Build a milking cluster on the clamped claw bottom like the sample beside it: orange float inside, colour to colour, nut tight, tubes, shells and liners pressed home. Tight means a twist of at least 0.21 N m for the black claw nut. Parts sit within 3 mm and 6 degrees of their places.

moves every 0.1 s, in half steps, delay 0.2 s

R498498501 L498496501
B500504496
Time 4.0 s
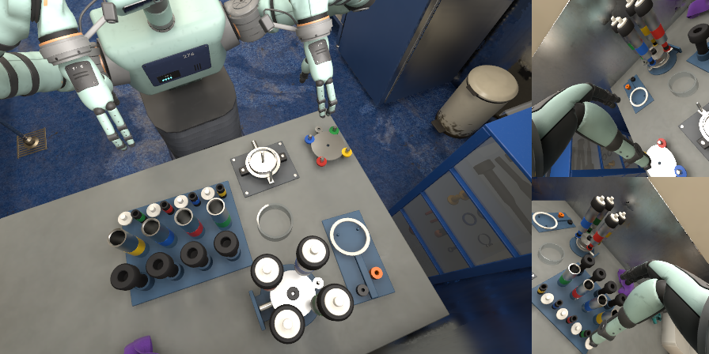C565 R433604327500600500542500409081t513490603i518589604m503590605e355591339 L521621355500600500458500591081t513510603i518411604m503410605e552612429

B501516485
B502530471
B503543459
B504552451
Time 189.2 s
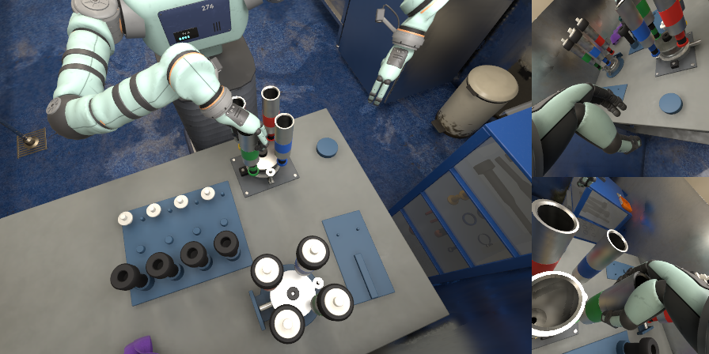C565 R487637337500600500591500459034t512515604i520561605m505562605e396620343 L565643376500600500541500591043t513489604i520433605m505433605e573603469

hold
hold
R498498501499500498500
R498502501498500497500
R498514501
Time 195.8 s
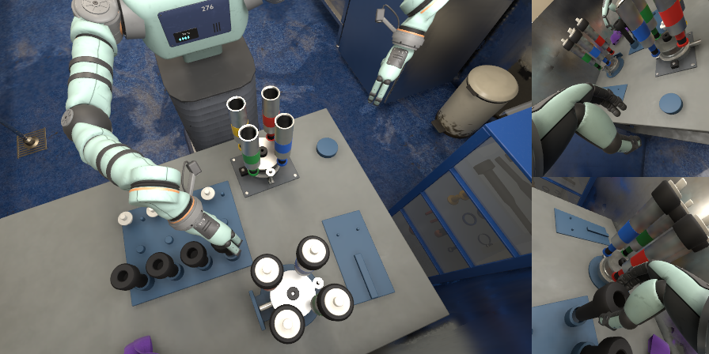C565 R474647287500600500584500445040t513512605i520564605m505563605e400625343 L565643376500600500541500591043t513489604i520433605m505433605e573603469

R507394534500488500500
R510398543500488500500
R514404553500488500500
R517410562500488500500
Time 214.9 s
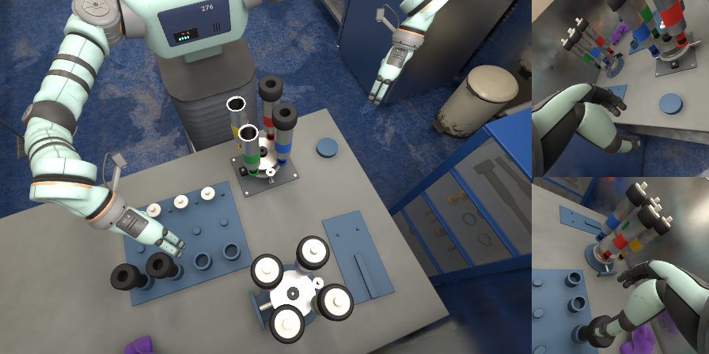C565 R443642280500600501584500446070t512498604i520581605m505580605e380627343 L564643376500600500541500591043t513489604i520433605m505433605e573603469

R488542489
R494522499498502501500
hold
R499498503
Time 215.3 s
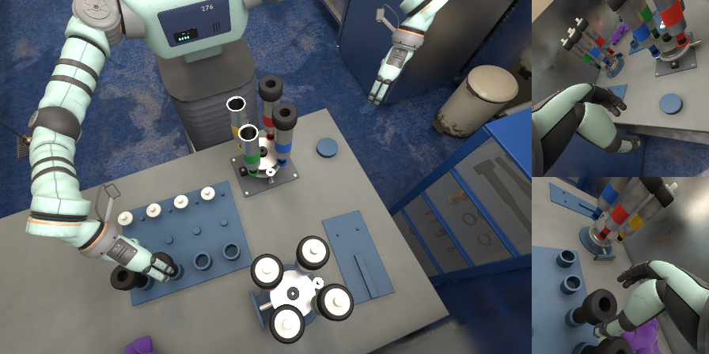C565 R438653274500600500583500444070t512498604i520581605m505580605e379632344 L564643376500600500541500591043t513489604i520433605m505433605e573603469

hold
R499500503t500504500i500497500m500498500
R499514503t500506500i500495500m500495500
R498528501i500495500
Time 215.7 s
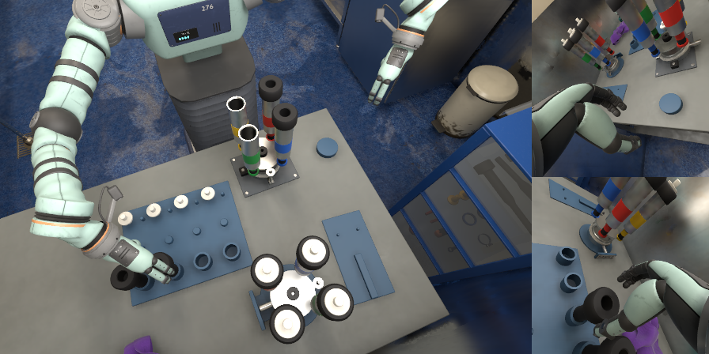C565 R438654274500600500583500444069t513499604i520580605m505580605e379632344 L564643376500600500541500591043t513489604i520433605m505433605e573603469

R498530501t500505500i500495500m500495500
R498526504t500505500i500495500m500495500
R498514504t500505500i500495500m500495500
Rt500505500i500495500m500495500
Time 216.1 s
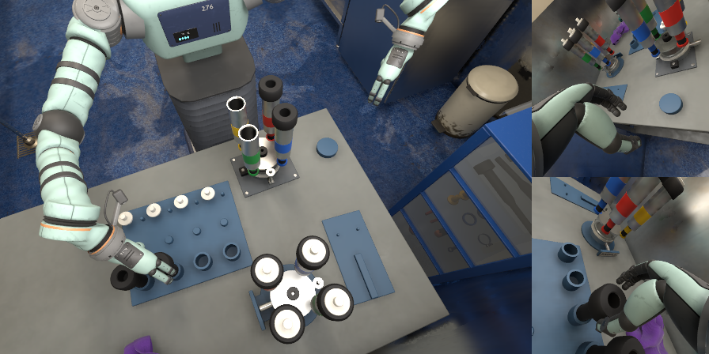C565 R438660274500600500582500443056t513505604i520573605m505574605e379636344 L564643376500600500541500591043t513489604i520433605m505433605e573603469

Rt500505500i500495500m500495500
Rt500501500i500499500m500495500
Rt500499500i500501500m500495500
Rt501510500i500496500m500496499
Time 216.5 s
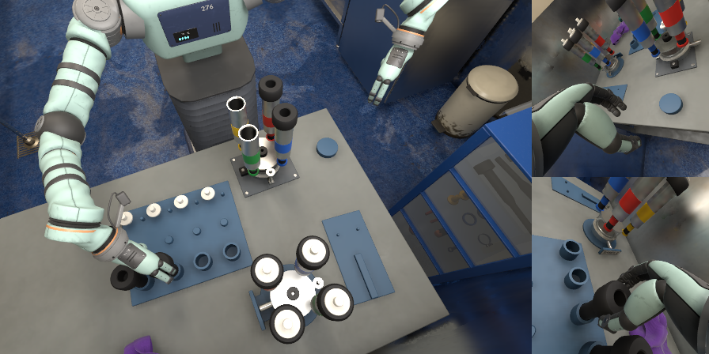C565 R438661274500600500583500444048t513508604i520570605m505568606e379636345 L564643376500600500541500591043t513489604i520433605m505433605e573603469

Rt501522497i499490499m500492498
Rt502530493i499486498m500489496
Rt502527494m500488496
R499492503t502528493i499484498m500485496
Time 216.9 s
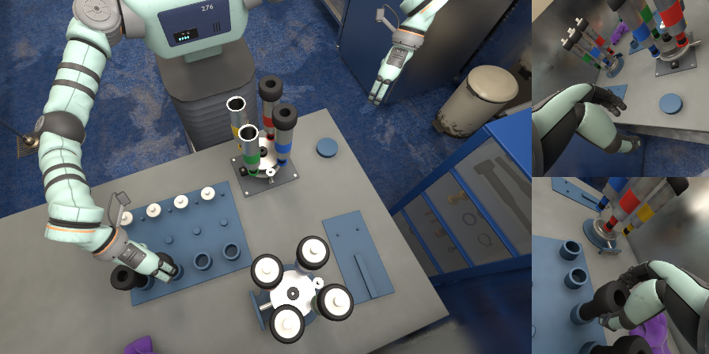C565 R438661274500600500583500444042t513513604i520568605m505567605e379636345 L564643376500600500541500591043t513489604i520433605m505433605e573603469

R499476503t501526494
R498456504
R500438507
R505428516
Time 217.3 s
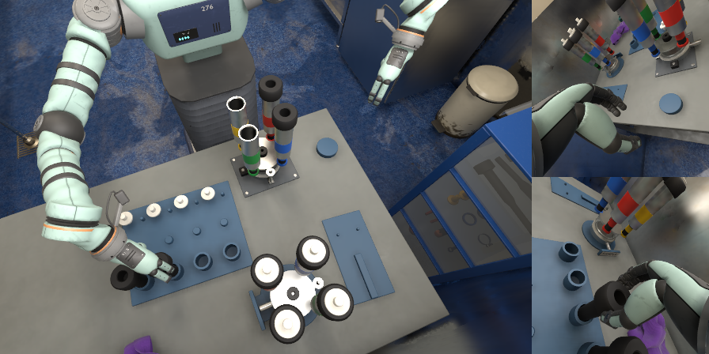C565 R438656274500600500583500444037t512514604i520565605m505564605e379634344 L564643376500600500541500591043t513489604i520433605m505433605e573603469

R516422537
R526420557
R530422568
R535424575t503524493
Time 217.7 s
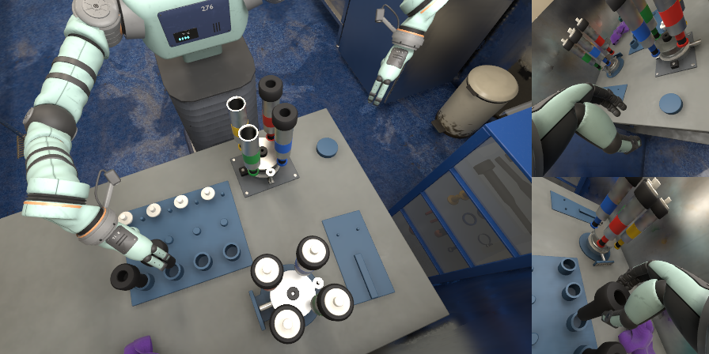C565 R442641281500600499582500443036t512515604i520564605m505563605e378627343 L564643376500600500541500591043t513489604i520433605m505433605e573603469

R537430578
R540432579
R540434579
R539434582
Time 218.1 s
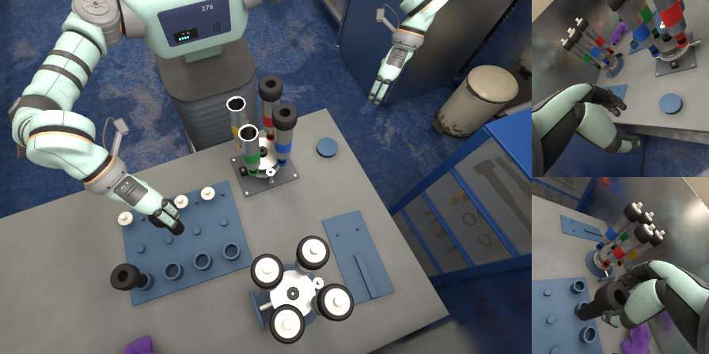C565 R450625298500600499582500443035t512516604i520564605m505563605e377619343 L564643376500600500541500591043t513489604i520433605m505433605e573603469

R540436583
R540438583
R539440586
R539442586
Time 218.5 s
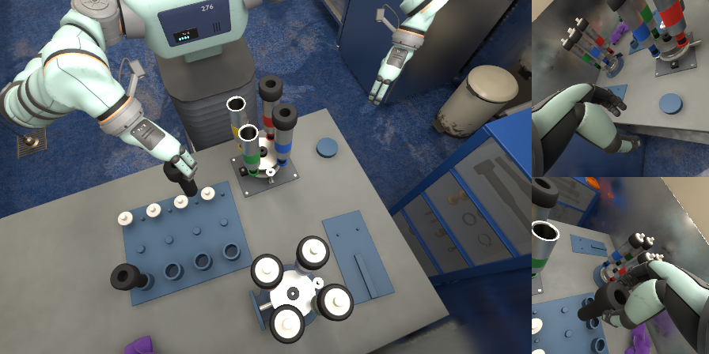C565 R459612316500600499582500443035t512516604i520564605m505563605e380609344 L564643376500600500541500591043t513489604i520433605m505433605e573603469

R541446585e539454506
R541448585e543454509
R542450587
R540454588t504523493i499488497
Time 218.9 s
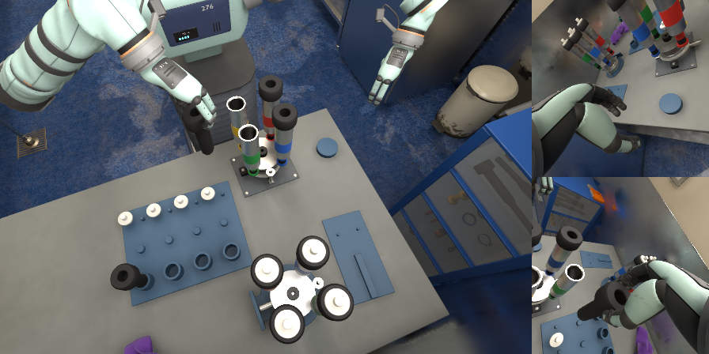C565 R470599337500600499582500443035t512516604i520564605m505563605e387597346 L565643376500600500541500591043t513489604i520433605m505433605e573603469

R537464583
R534478573
R523500552
R511514529
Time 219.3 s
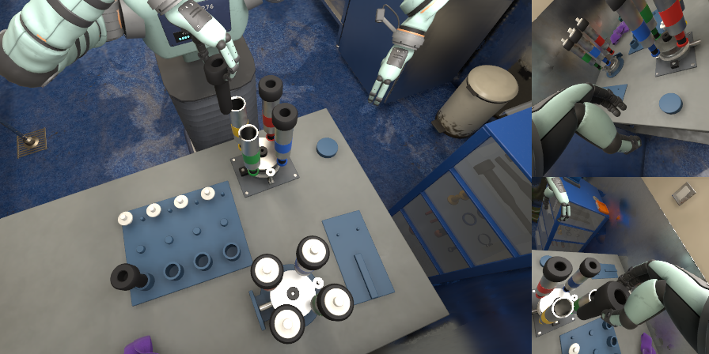C565 R478593352500600499582500443035t514516604i520564605m505563605e395586350 L565643376500600500541500591043t513489604i520433605m505433605e573603469

R503512512
hold
hold
hold
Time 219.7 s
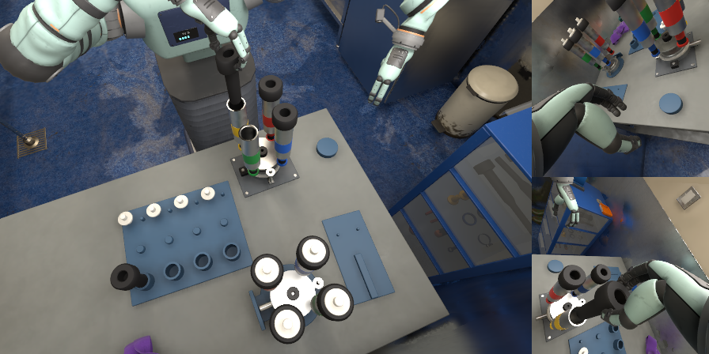C565 R479596356500600500582500443035t514517604i520564605m505563605e397586350 L564643376500600500541500591043t513489604i520433605m505433605e573603469

hold
R494500501499500498500
R492508503498500497500t501523494m499489497
R492522503
R494536501499500498500e500534486
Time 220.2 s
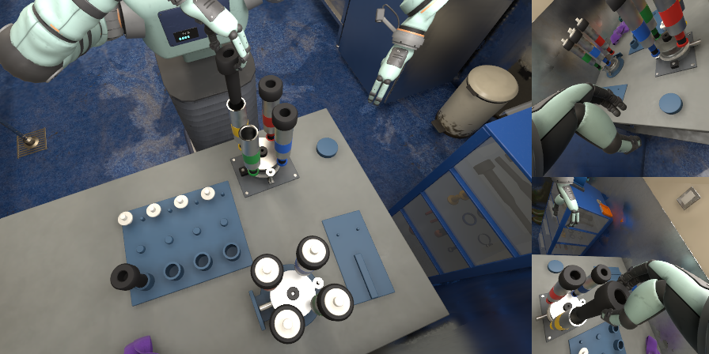C565 R479597356501600499582498443035t514516604i520564605m505563605e396587350 L565643376500600500541500591043t513489604i520433605m505433605e573603469

R497552502
R498568501
R498574501
R497572502
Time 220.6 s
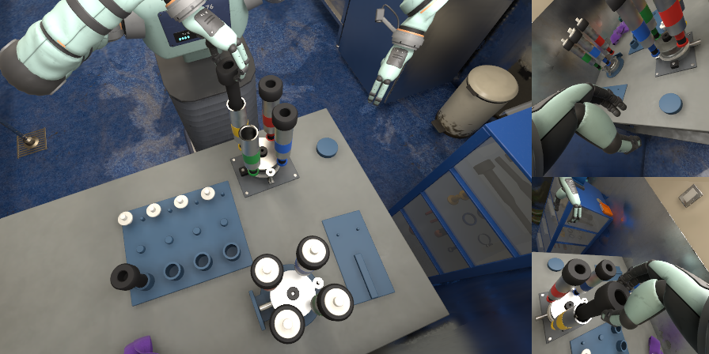C565 R479607356502600498582497443035t513516604i520564605m505563605e394595346 L565643376500600500541500591043t513489604i520433605m505433605e573604469

R497556502
R497538502
R497518502
hold
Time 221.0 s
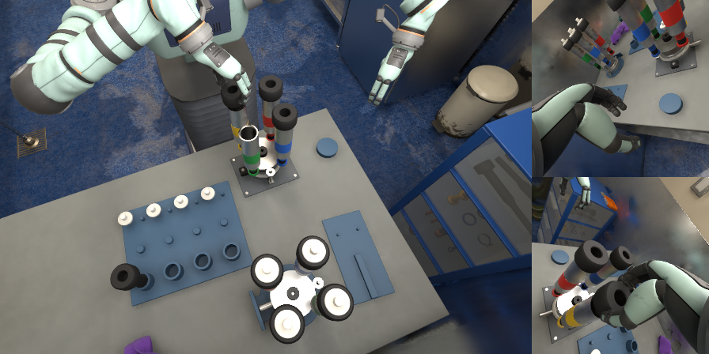C565 R479621356502600498582497443037t513515604i520565605m505563605e393603344 L564643376500600500541500591043t513489604i520433605m505433605e573603469

hold
Rt501514498i499493500m500494499
Rt500501500i500499500m500499500
Rt500500499i499500500m500500499
R497498502t500500499i500500499m500500499
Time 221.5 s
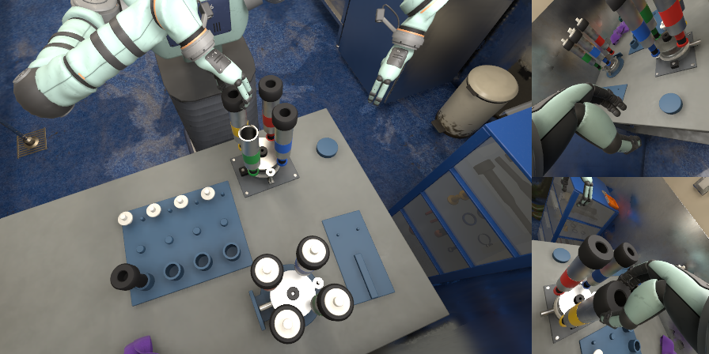C565 R479623356502600498582497443043t513511605i521567605m504566605e393604344 L565643376500600500541500591043t513489604i520433605m505433605e573603469

Rt500500499i500501500m500501500
R497492502t500499500i500501500m500501500
R497476502t500493500i499507500m501507500
R493460504501500502500t500489500i499513500m501512500e508482505
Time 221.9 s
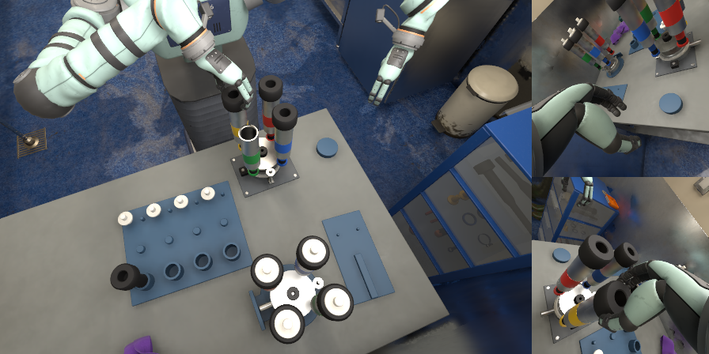C565 R479622356502600498582498443049t513509604i521570605m504569605e393604344 L565643376500600500541500591043t513489604i520433605m505433605e573603469

R481466512i499511500
R470482521t500496500i500504500m501504500
R471502518501500502500t499500500i500497500m500499500
R480518513m500498500
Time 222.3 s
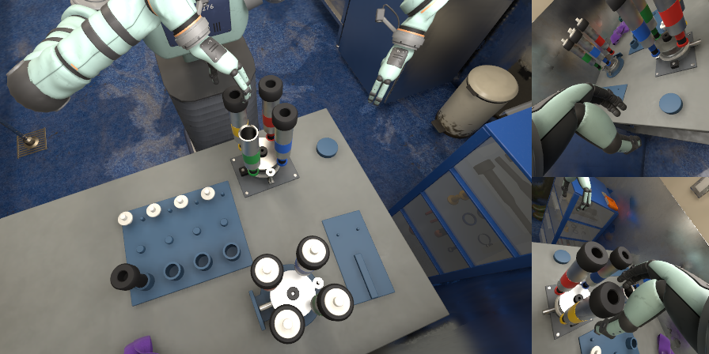C565 R476617359501600499582498443068t513499604i520581605m505580605e391599345 L565643376500600500541500591043t513489604i520433605m505433605e573603469

R490526506t500501500
R497536502
R497534499m500494502
R497530499i500494501m500491502
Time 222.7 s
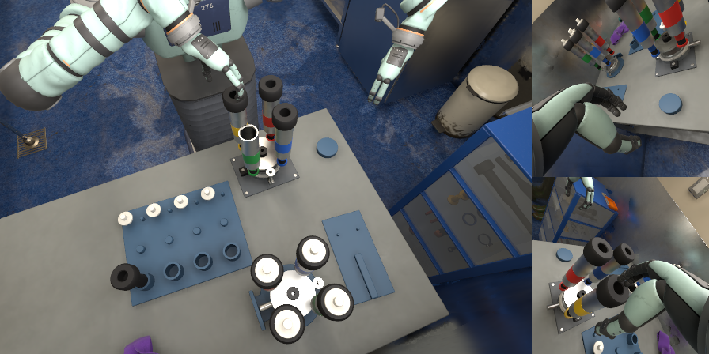C565 R474619360503600497582496443070t513500604i520582604m505584603e389601345 L564643377500600500541501591043t513489604i520433605m505433605e573603469

Rm500489503
Ri500492501m500488503
R497524499509500511500t500497501i500494502m500490504
R497504499m500489504
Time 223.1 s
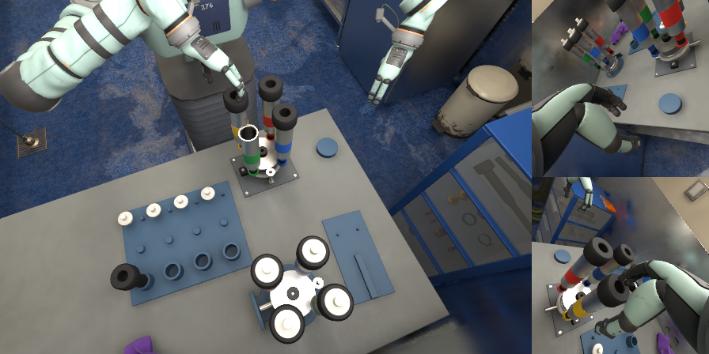C565 R473619360505600496582493443070t513501604i520582604m505584603e388602345 L564643376500600500541500591043t513489604i520433605m505433605e573604469

R497482499t500498500
R494466494i500498501m500490503
R486458485i500503500m500498500
R472468466i500503499m500505498e483508499
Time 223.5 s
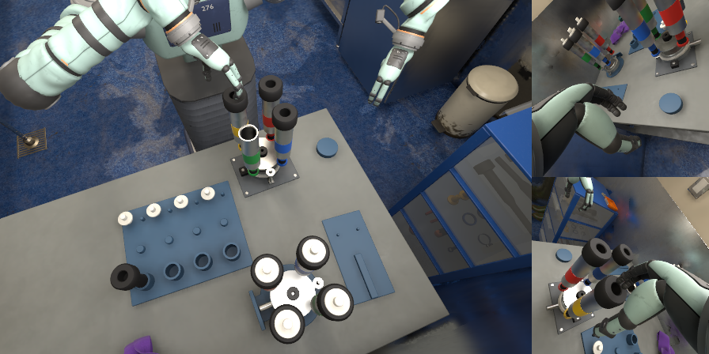C565 R473614359501600499582499443065t513498605i520577606m505573607e389598346 L565643376500600500541500591043t513489604i520433605m505433605e573604469

R458484444i500503499m500507498e464528494
R451500425
R448510412
R448518412
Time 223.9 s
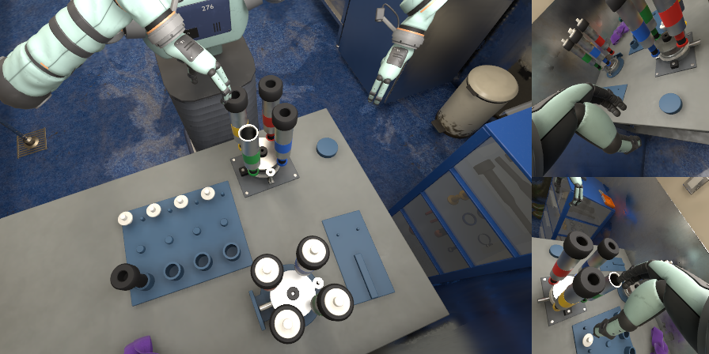C565 R464612345500600500582500443070t513498604i520580606m506580605e381601345 L564643376500600500541500591043t513489604i520433605m505433605e573603469

R447522415
R447524418
R447526418e471548502
R447528415e479548501
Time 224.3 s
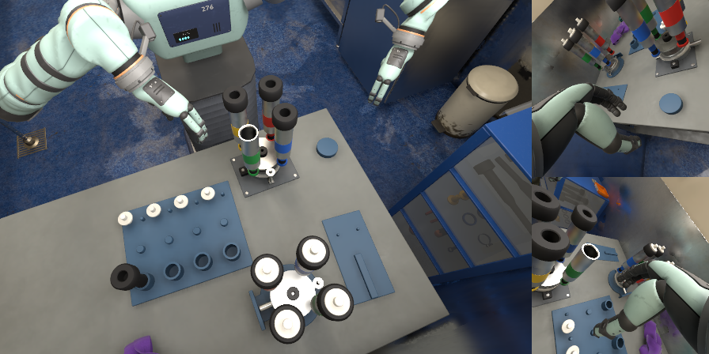C565 R455617328500600501582500443070t513498604i520581605m506580605e371610345 L564643376500600500541500591043t513489604i520433605m505433605e573603469

R448532417
R449534418
R449532418
R449534418
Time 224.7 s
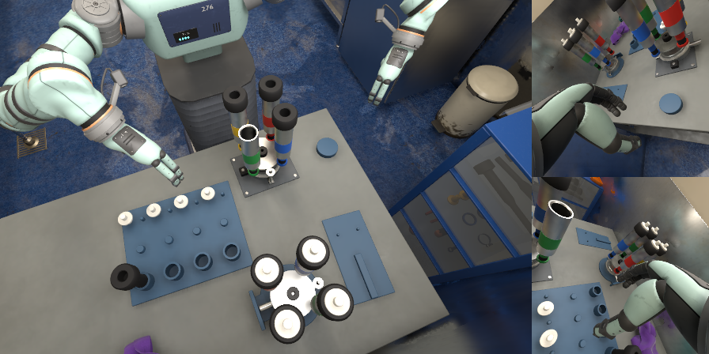C565 R442625306500600501583500443070t513498604i520581605m506580605e367619346 L564643376500600500541500591043t513489604i520433605m505433605e573603469

R452536422
R452540422
R452542422
R453544424
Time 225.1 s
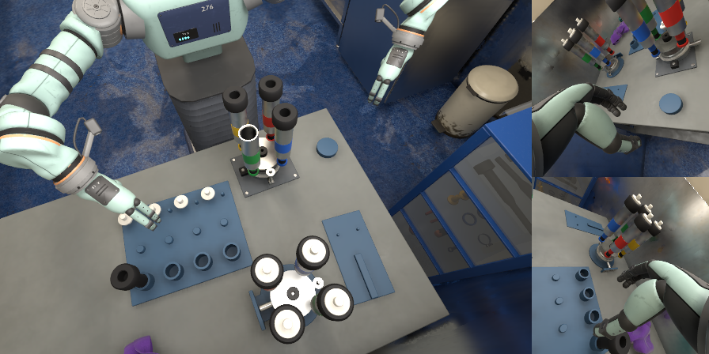C565 R433633290500600501583500443070t513498604i520581605m506580605e367624346 L564643376500600500541500591043t513489604i520433605m505433605e573603469

R456548426
R461552433
R465554444
R478550464
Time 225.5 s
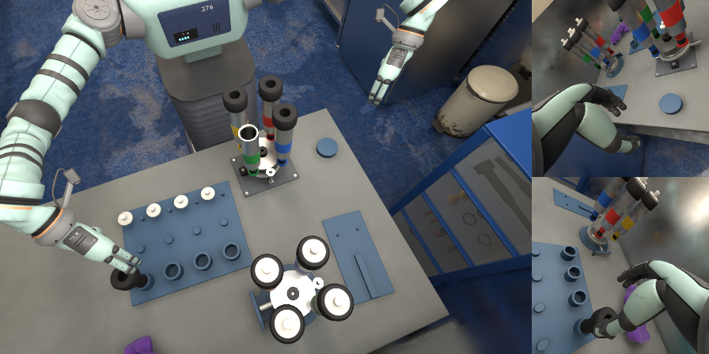C565 R423644273500600501583500444070t513498604i520581605m506580605e372627345 L564643376500600500541500591043t513489604i520433605m505433605e573603469

R492540486
R498520497
hold
R500496504
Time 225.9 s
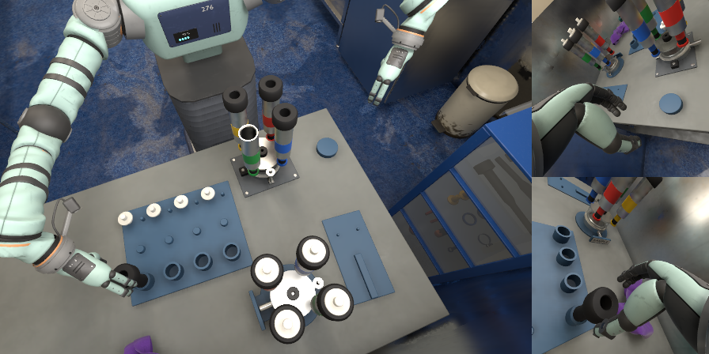C565 R420654268500600500582500443070t513498604i520581605m506580605e374630344 L564643376500600500541500591043t513489604i520433605m505433605e573603469

hold
hold
R499512503t500503500i500498500m500498500
R499528503t500506500i500496500m500495500
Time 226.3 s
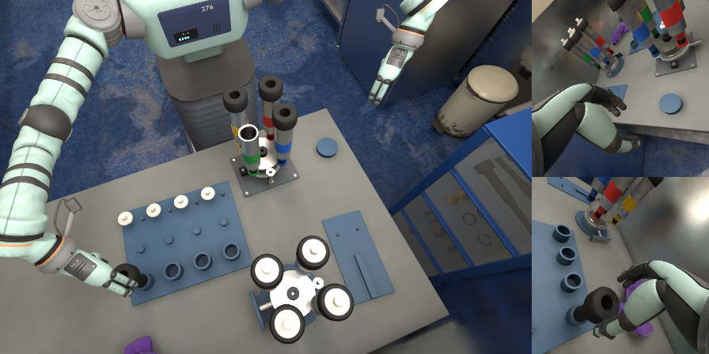C565 R420654268500600500582500443070t513498604i520581605m506580605e374630344 L564643376500600500541500591043t513489604i520433605m505433605e573603469

R499530503i500496500
R499526503t500505500i500496500m500495500
R499514503t500505500i500496500m500495500
Rt500505500i500496500m500495500
